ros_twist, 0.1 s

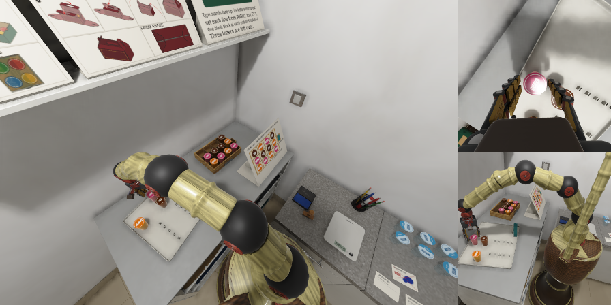R 591 482 908, 10 -3 -99, -30 -96 0, 65. Base. Camera 53 174 1751, 62 -21 -75, -32 -95 1

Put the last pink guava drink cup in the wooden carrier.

twist: {linear: {x: 0.001, y: -0.001, z: -0.025}, angular: {x: 0.00, y: 0.00, z: 0.00}}
gripper: {position: 0.065}
cmd_vel: {linear: {x: 0.000, y: 0.000}, angular: {z: 0.00}}
